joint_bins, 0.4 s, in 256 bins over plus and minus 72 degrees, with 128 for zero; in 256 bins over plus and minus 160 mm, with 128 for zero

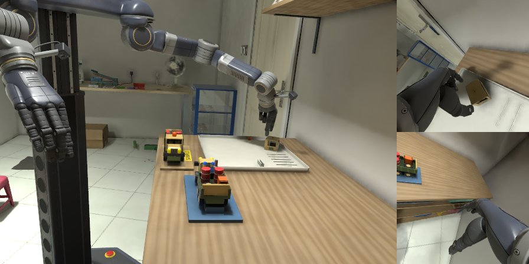R joints 79 41 -65 128 41 -98 17, 400 -287 203, 0 0 -100, 100 0 0, 96, tips 15 -12 123, 21 106 124, 4 106 125, -13 107 122, -28 104 102. L joints 65 81 -107 60 53 -79 108, 464 605 82, 0 0 -100, 22 -98 0, 45, tips 15 -6 124, 15 -88 125, 6 -44 74, -10 -40 66, -22 -39 59. Torso joints 629. Base. Camera 928 -538 387, -57 78 -27, 80 60 6

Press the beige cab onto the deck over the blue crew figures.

128 128 128 128 128 128 128 255 128 128 128 128 128 128 128 128 128 128 128 128 128 128 128 126 122 127 122 125 133 128 119 128 128 128 128 128 128 128 128 128 128 128 128 128 128 128 128 128 128 128
